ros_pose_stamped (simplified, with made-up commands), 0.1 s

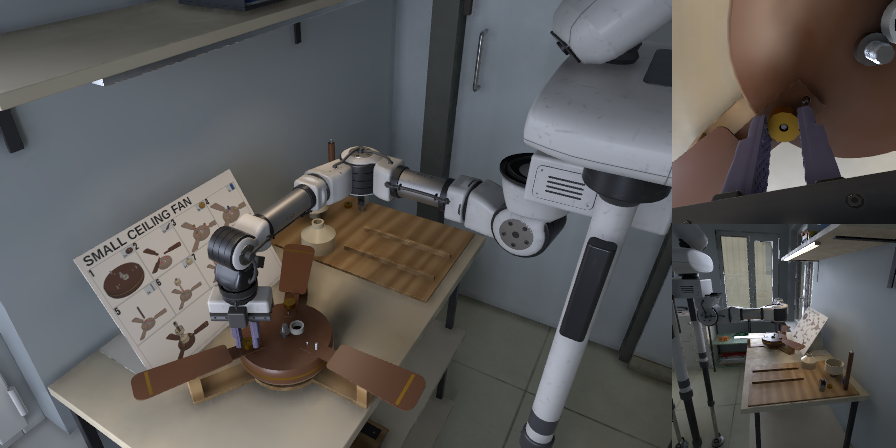R 645 347 892, 1 -1 -100, -85 -52 0, 22. Base. Camera 102 836 1624, 46 -69 -55, -84 -54 -2
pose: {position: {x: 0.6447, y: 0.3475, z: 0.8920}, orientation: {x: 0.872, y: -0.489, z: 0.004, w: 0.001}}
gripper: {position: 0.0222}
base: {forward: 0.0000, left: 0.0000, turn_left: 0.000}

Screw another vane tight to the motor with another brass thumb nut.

pose: {position: {x: 0.6447, y: 0.3474, z: 0.8931}, orientation: {x: 0.785, y: -0.619, z: 0.003, w: 0.001}}
gripper: {position: 0.0372}
base: {forward: 0.0000, left: -0.0001, turn_left: 0.000}
